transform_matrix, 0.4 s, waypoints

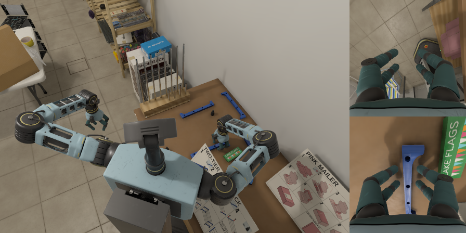R 496 -194 22, 0 1 -100, -75 -66 0, 35, tips 19 -26 131, 19 25 131, -19 25 131, -19 -25 131. L 308 448 186, -3 -1 -100, 26 -97 0, 37, tips 19 27 131, 19 -27 131, -19 -27 131, -19 27 131. Base. Camera -264 -177 1273, 56 19 -81, 31 -95 -1
right matrix: 0.658 -0.753 -0.003 0.496 -0.753 -0.658 0.006 -0.194 -0.006 -0.002 -1.000 0.022; gripper: 0.035; thumb: 0.019 -0.026 0.131; index: 0.019 0.025 0.131; middle: -0.019 0.025 0.131; ring: -0.019 -0.025 0.131
left matrix: 0.966 0.256 -0.035 0.308 0.256 -0.967 -0.006 0.448 -0.035 -0.003 -0.999 0.186; gripper: 0.037; thumb: 0.019 0.027 0.131; index: 0.019 -0.027 0.131; middle: -0.019 -0.027 0.131; ring: -0.019 0.027 0.131
base: 0.000 0.000 0.000

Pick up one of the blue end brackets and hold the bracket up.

right matrix: 0.659 -0.752 -0.002 0.496 -0.752 -0.659 -0.005 -0.194 0.003 0.005 -1.000 0.016; gripper: 0.033; thumb: 0.019 -0.024 0.131; index: 0.019 0.023 0.131; middle: -0.019 0.023 0.131; ring: -0.019 -0.023 0.131
left matrix: 0.966 0.256 -0.035 0.308 0.256 -0.967 -0.006 0.449 -0.035 -0.003 -0.999 0.186
base: 0.000 0.000 0.001
